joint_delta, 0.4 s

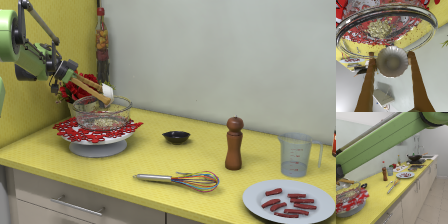R joints -32 60 112 -58 87 89, 981 338 1056, 48 -69 -54, 82 57 0, 87. Torso joints 303. Camera -454 -716 1631, 82 46 -34, 49 -87 0

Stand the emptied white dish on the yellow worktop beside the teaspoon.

R503496496516500503479
